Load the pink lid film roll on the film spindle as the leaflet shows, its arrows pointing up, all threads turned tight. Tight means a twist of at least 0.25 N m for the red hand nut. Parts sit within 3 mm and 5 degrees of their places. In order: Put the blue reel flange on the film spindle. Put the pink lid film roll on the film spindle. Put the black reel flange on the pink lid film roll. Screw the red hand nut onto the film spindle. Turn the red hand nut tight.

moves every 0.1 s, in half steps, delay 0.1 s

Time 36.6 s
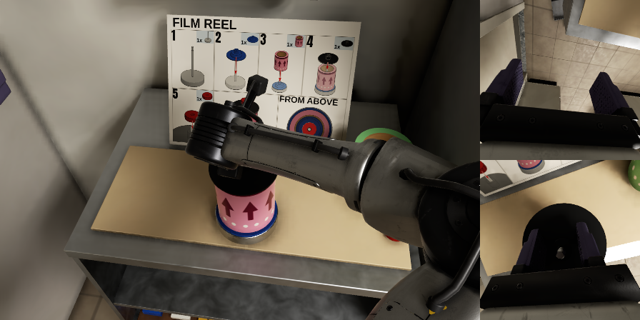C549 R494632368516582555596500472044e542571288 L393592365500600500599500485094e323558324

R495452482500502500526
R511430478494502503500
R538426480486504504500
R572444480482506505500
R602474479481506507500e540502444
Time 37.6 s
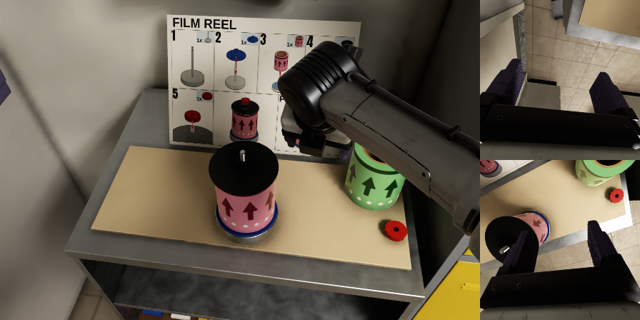C549 R530617358513593534593500464070e556570266 L393592365500600500599500485094e323558324

R610554478479508509500
R590580483479508509500
R571600486479508509500
R555614488481506507500
R547618489481506507500e494544527
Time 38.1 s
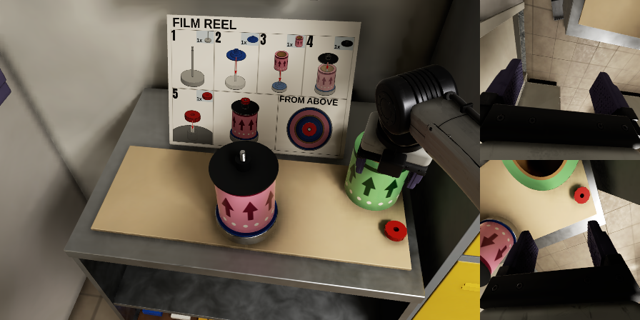C549 R554635353506599515591501458070e558580266 L393592365500600500599500485094e323558324

R543614490483506509500e490542532
R537600491487506508500e490540530
R529578492489506506500e490534526
R521556495492504503500
R512532498496502501500
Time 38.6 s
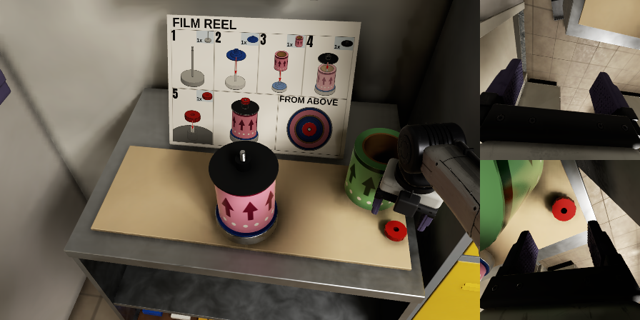C549 R564661351500600501588500453070e556589274 L393592365500600500599500485094e323558324

R504514499498500500500
hold
hold
R502502500500500500490
R500518500
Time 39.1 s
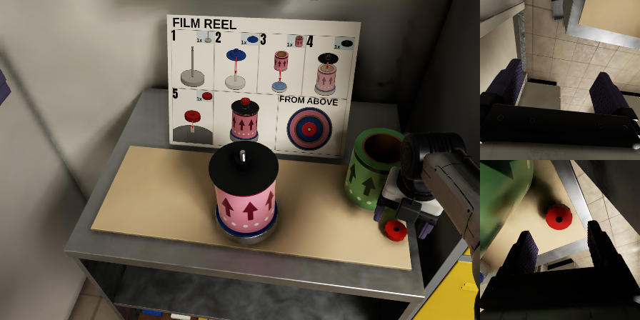C549 R565664351500600500588500453070e555590274 L393592365500600500599500485094e323558324

R500534500
R498544500
R498544500
R498538500
R500530500
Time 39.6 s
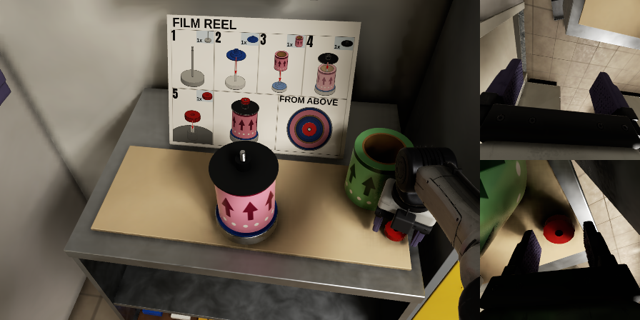C549 R564674351500600500588500453060e554596276 L393592365500600500599500485094e323558324

R500516500
hold
R500500502
R500500500500500500460
R500500500500500500460
R500500500500500500460
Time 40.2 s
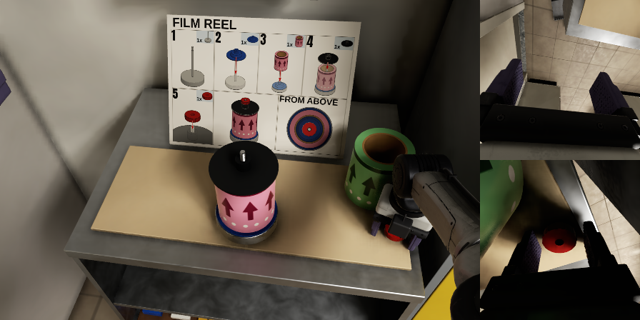C549 R564676351500600500588500453060e554597277 L393592365500600500599500485094e323558324

hold
R500500500500500500460
R500500500500500500460
R500500500500500500490
R500500500500500500490
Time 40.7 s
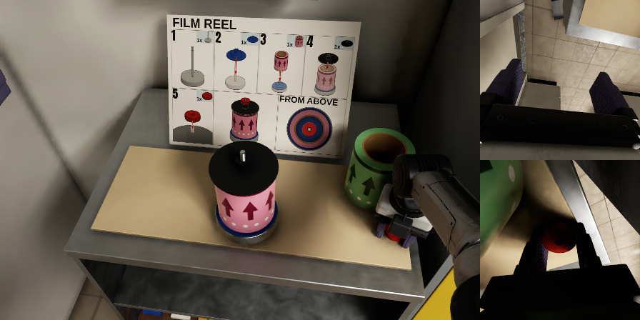C549 R564676351500600500588500453039e554597277 L393592365500600500599500485094e323558324

R500500500500500500490
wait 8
R498500500
hold
hold
hold
R500480500e502482498
R500454500500498500500
R502420500500492500500
R502398500500486500500
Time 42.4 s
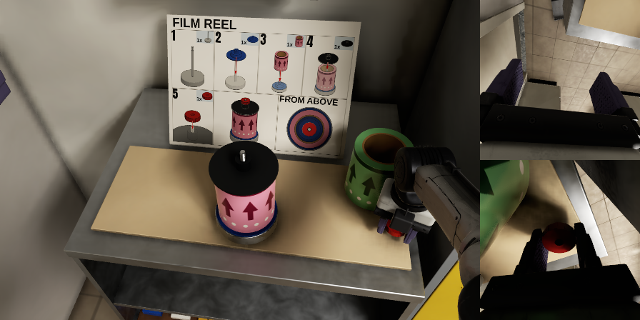C549 R564667351500600500589500455039e555592275 L393592365500600500599500485094e323557324

R500384500500482500500e509450480
R498384500500480500500e506450483
R490386501500478500500e502452486
R478390503500476500500e499456490
R451404509498474500500
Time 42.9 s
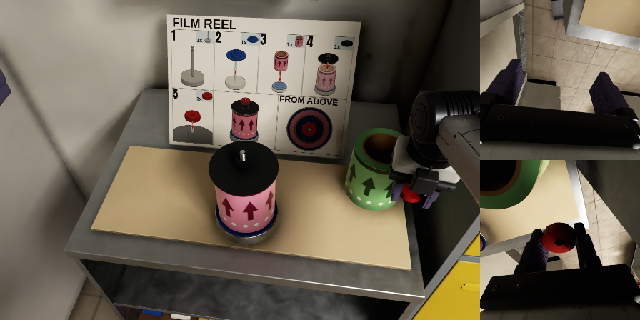C549 R562638351500600501596500472039e556580270 L393592365500600500599500485094e323558324

R423422515498472500500
R401452516500474500500
R391472518500476500500e481474523
R387486518498476500500e476480532
R384486521500478502500e471478538
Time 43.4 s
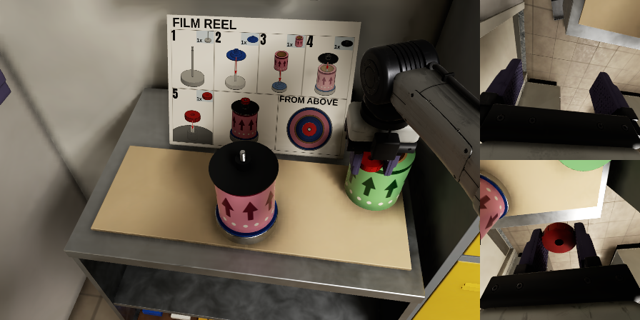C549 R538625355501600500600499495039e552572275 L393592365500600500599500485094e323557324

R384490521500478502500
R385486519500478500500
R385488519500478500500
R387488518500480500500e456482547
R393490517500480502500e452480547
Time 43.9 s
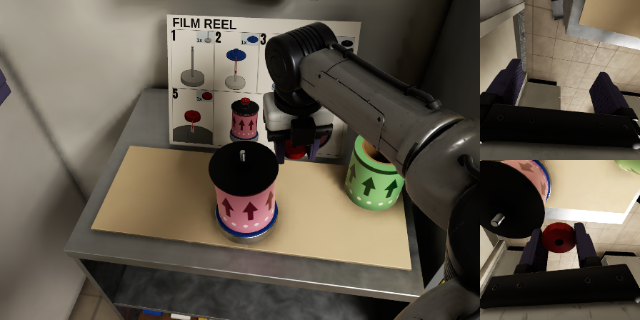C549 R508622360500600500599500514039e543569286 L393592365500600500599500485094e323557324

R405492516500482502500
R433504512500486500500
R463516507500492500500
R486514502
R498506500
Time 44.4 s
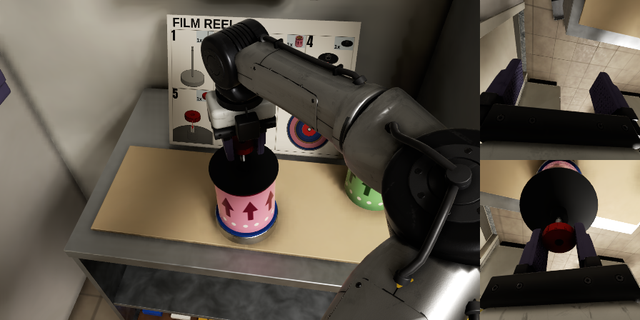C549 R492624362500600500597500525039e535568293 L393592365500600500599500485094e323558324

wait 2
R500500500
R500502500
R500506500
R500508502
R500510500
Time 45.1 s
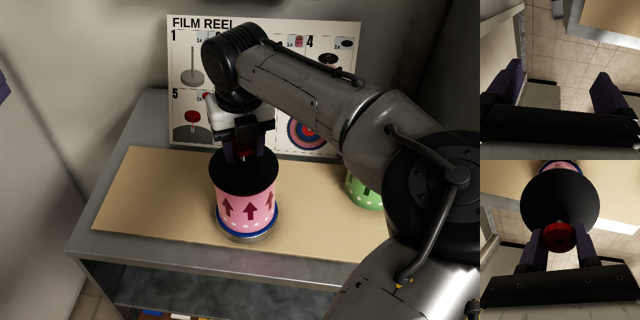C549 R493624362500600500597500525039e536569293 L393592365500600500599500485094e323558324

R500512500
R500512500
R500512500
R500510500
R500512500
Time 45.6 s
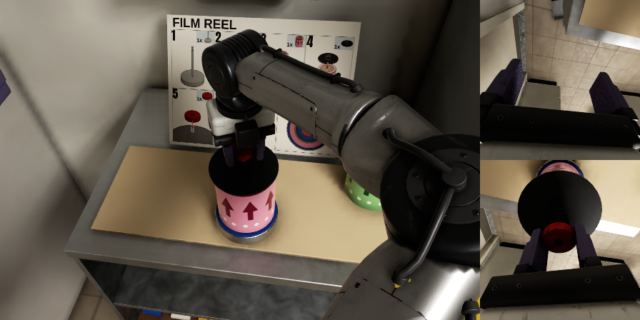C549 R493627363500600500597500525039e536570294 L393592365500600500599500485094e323558324

R500512500
R500500500
hold
hold
hold
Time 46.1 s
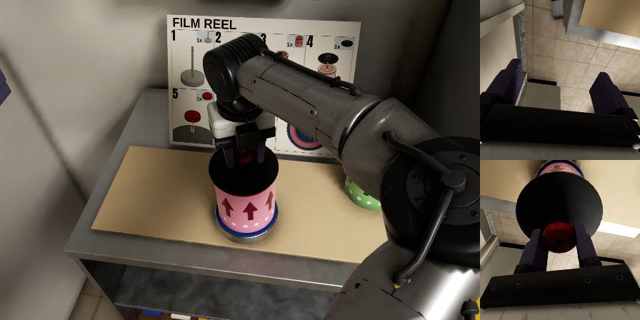C549 R493628362500600500597500525039e536571294 L393592365500600500599500485094e323558324

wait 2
R498500500500508500500
R496500501500550500500
R494500501500594500500e494488501
R494500501500620500500
R494500503500624500500e488480504
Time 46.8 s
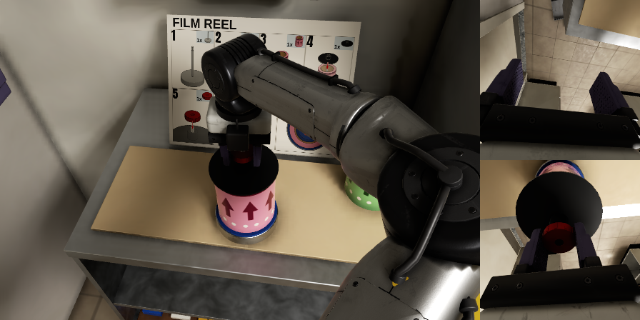C549 R492628363500600500595500469039e535569294 L393592365500600500599500485094e323557324

R494500503500624500500
R495500505500624500500e486480504
R495500505500626500500
R497500507500626500500e484480504
R497500507500626500500
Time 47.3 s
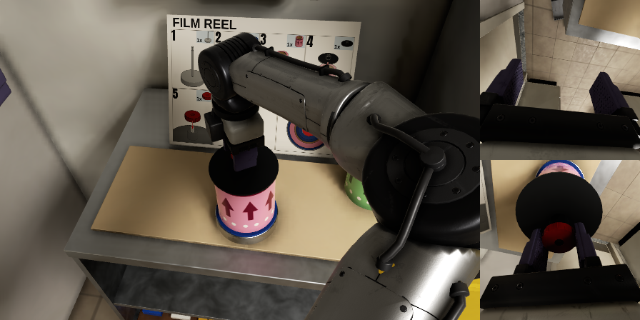C549 R491628364500600500514500401039e532564295 L393592365500600500599500485094e323558324

R499500506500624500500e484478502
R501500506500624502500
R501500506500624500500e494496503
R503500506500626500500
R503500504500626500500
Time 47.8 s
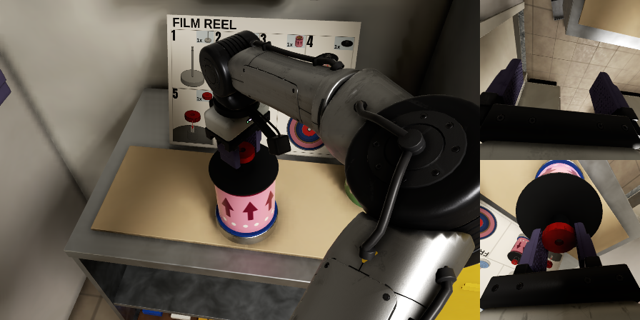C549 R492628365500600500417500444039e529561296 L393592365500600500599500485094e323558324

R505500503500626500500e502502500
R504500501500624500500
R504500501500624500500e495488497
R504500499500624500500
R504500499502624500500e501496496
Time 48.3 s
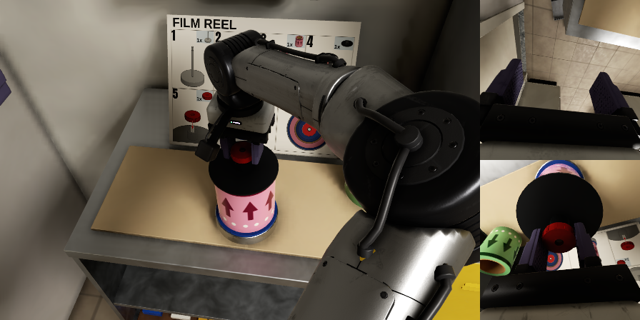C549 R493628365500600500413500550039e529559295 L393593365500600500599500485094e323558324

R504500497500622500500
R502500498500622500500e495486497
R501500496500624500500
R499500496500624500500e483470496
R499500496500618500511
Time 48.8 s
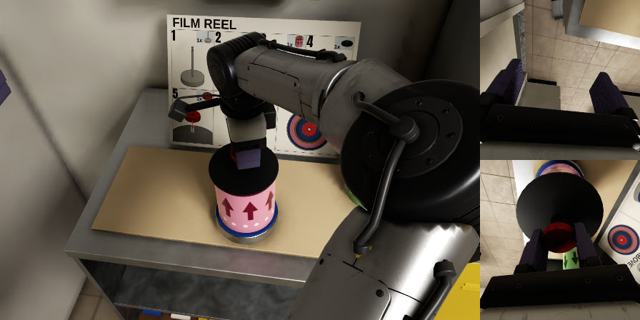C549 R494628364500600500505500600039e527555294 L393592365500600500599500485094e323558324

R498500498500578500500
R498500500500524500500e504504499
R496500501500458500500e533548501
R496500501500410500500e543568502
R498502500500386500500
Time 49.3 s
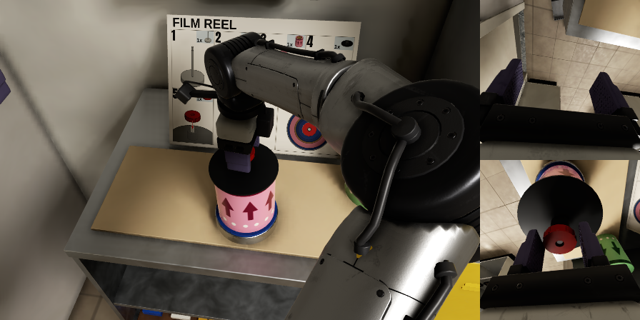C549 R493628364500600500508500600050e531561294 L393592365500600500599500485094e323557324

R494500503500378500500
R496500503500378500500e507520503
R498500500500378500500
R500500500500380500500
R500500500500380500500e506514499
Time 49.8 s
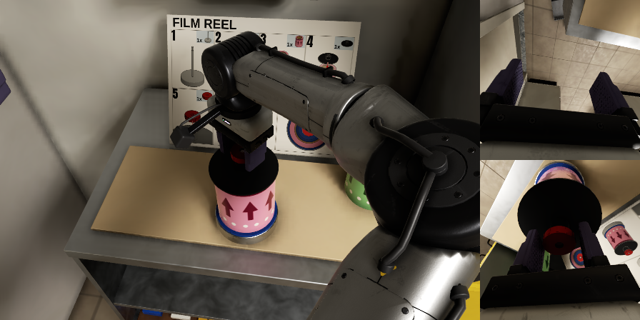C549 R492628364500600500416500554050e534568295 L393592365500600500599500485094e323557324

R500500500500380500500
R500500500500380500500
R500502500500380500500e504514501
R500502500500378500500
R500500500500378500500e504510499
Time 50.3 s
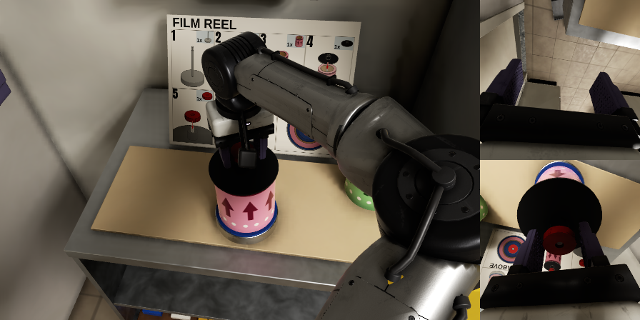C549 R492628364500600500413500451050e535571295 L393592365500600500599500485094e323558324

R500500500500380500500
R500500500500380500500e504510499
R500500500500380500500
R500500500500380500500e502512502
R500500500500378500500
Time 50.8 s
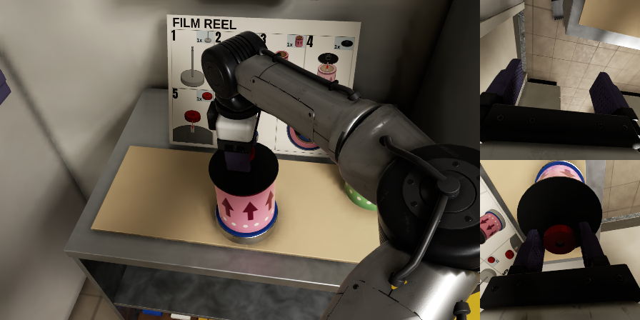C549 R492628364500600500502500400050e536575295 L393592365500600500599500485094e323557324

R500500500500378500500e502508500
R500500500500380500500
R500500500500380500500e502506500
R500500500500378500500
R500500500500378500500
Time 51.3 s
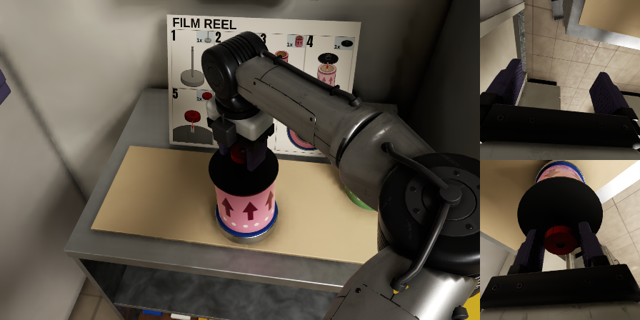C549 R492628364500600500590500456050e536577295 L393592365500600500599500485094e323557324

R500500500500384500460e502508500
R500500500500420500460
R500500502500462500460
R500500500500490502460
R498500500500500502490
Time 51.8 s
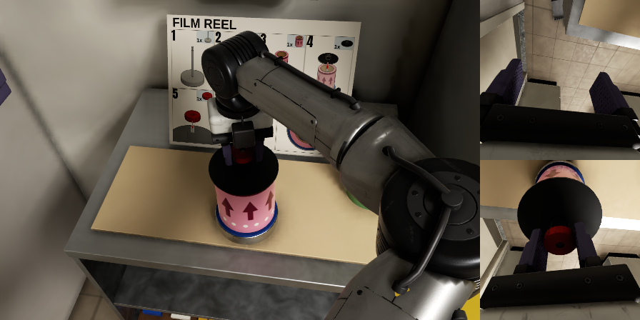C549 R492628364500600500599500513039e537579295 L393592365500600500599500485094e323557324

R498500500500500500490
R498500500500500500490
hold
hold
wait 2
R498500500500550500500
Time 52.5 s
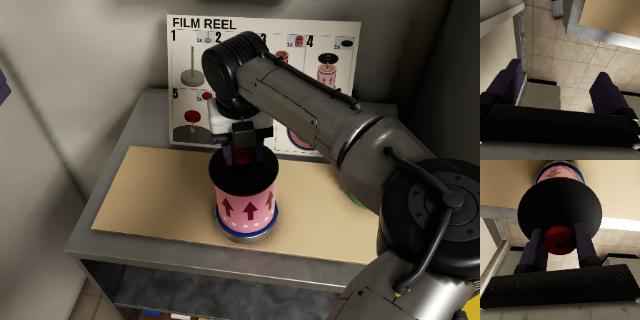C549 R492628364500600500599500513039e537579295 L393592365500600500599500485094e323557324

R498502500500600500500e498488498
R498502500500624500500
R498502500500626500500
R498502500500626500500e498492500
R498502500500626500500
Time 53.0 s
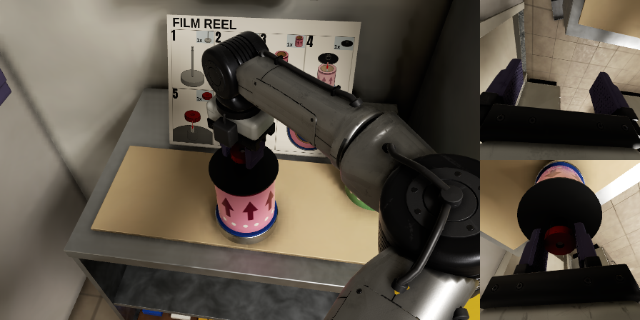C549 R492628364500600500564500423039e536577295 L393592365500600500599500485094e323558324

R498502500500626500500e496486501
R498502500500626500500
R498502500500626500500e496484499
R498502500500626500500
R498502500500626500500
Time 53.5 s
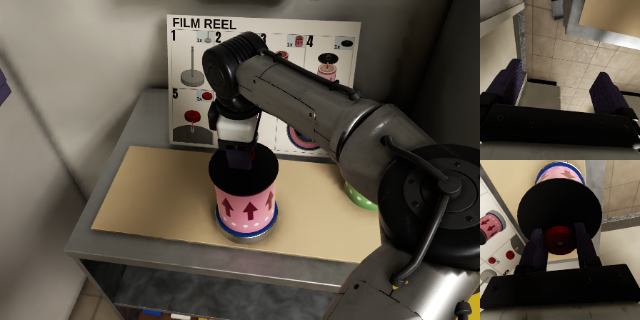C549 R492628364500600500459500409039e536573295 L393593365500600500599500485094e323558324

R498502502500626500500e496490501
R498502502500626500500
R498502502500628500500e494482499
R498502502500626500500
R498502502500626500500e494482499
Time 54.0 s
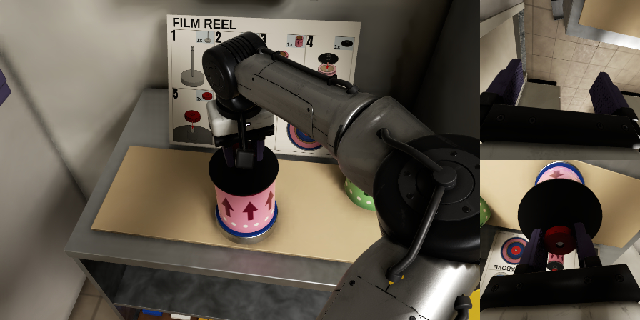C549 R492628364500600500400500497039e534570295 L393593365500600500599500485094e323558324

R498502502500626500500
R498502502500626500500e492484501
R498502502500626500500
R498502502500626500500e490480499
R500502502500626500500
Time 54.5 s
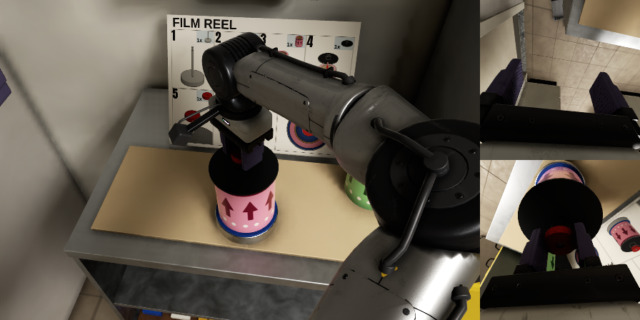C549 R492628364500600500454500589039e533566295 L393592365500600500599500485094e323558324

R500502502500626500500e490478499
R498502502500626500500
R498502500500618500511
R500500500500574500500
R500500500500518500500e496494501
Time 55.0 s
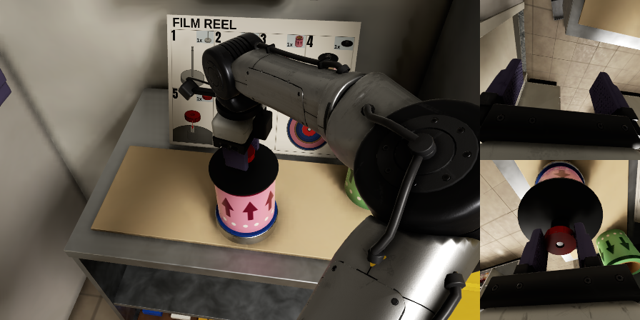C549 R492629364500600500548500588039e531561295 L393592365500600500599500485094e323557324

R500500500500452500500
R500500500500404500500e506514501
R500502500500380500500
R500500500500376500500e508518501
R500500500500376500500
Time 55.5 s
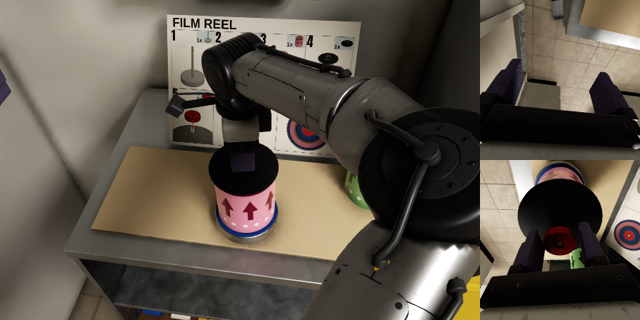C549 R492629364500600500473500596050e532565295 L393592365500600500599500485094e323558324

R500500500500376500500
R500502500500376500500e506516501
R500500500500376500500
R500500502500376500500
R500500500500376500500e506516501
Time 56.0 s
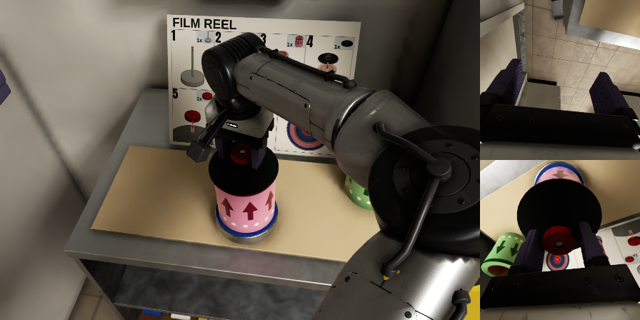C549 R492629364500600500402500519050e534570295 L393592365500600500599500485094e323558324

R500500500500376500500
R500500500500376500500e502510502
R500502500500376500500
R500500500500376500500
R500500500500376500500e504512499
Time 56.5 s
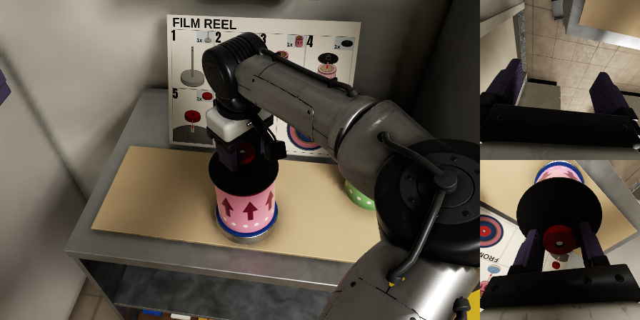C549 R492629364500600500440500420050e536574295 L393592365500600500599500485094e323558324

R500500500502376500500
R500500500502376500500e502510502
R500502500500376500500
R500500500500376500500e500506502
R500500500500376500500
